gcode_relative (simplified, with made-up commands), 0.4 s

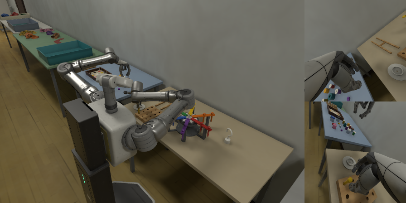R 402 246 114, 0 0 -100, 71 70 0, 34, tips 14 26 134, 25 76 135, 6 75 135, -11 43 71. L 473 522 247, 0 0 -100, -100 4 0, 28, tips 15 -28 134, 26 -73 136, 7 -73 135, -11 -43 71. Base. Camera -362 -841 952, 54 66 -52, 77 -64 -1

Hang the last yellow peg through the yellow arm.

T1 G91 G1 X-0.4 Y0.4 Z-4.1 A0.0 B0.0 C0.0 S28.5
T1 M100 (thumb) 0.5 3.6 -0.1
T1 M100 (index) 0.0 -3.6 0.0
T1 M100 (middle) 0.0 -3.6 0.0
T2 G91 G1 X0.0 Y0.0 Z0.0 A0.0 B0.0 C0.0 S28.6
